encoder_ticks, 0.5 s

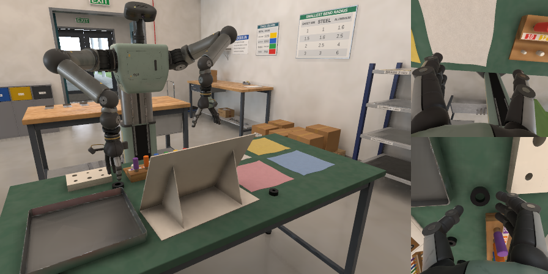R joints 94 39 -124 87 -58 4 -42, 558 -288 70, 0 0 -100, -100 -1 0, 61, tips 0 -41 145, 23 38 147, 0 38 147, -23 39 147. L joints 124 40 -138 126 -56 7 -102, 427 229 195, 0 0 -100, 0 -100 0, 126, tips 0 76 145, 23 -74 147, 0 -74 147, -23 -74 147. Torso joints 830. Base. Camera 1600 -456 537, -82 48 -30, 50 86 0
3114,2493,639,3036,1384,2097,1565,61,0,-41,145,23,38,147,0,38,147,-23,39,147,3454,2502,477,3485,1414,2122,883,126,0,76,145,23,-74,147,0,-74,147,-23,-74,147,830,0,0,2048

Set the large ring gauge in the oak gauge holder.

3109,2490,639,3033,1387,2094,1566,62,0,-40,145,23,39,147,0,39,147,-23,39,147,3454,2502,477,3485,1414,2123,883,126,0,76,145,23,-74,147,0,-74,147,-23,-74,147,830,0,0,2048
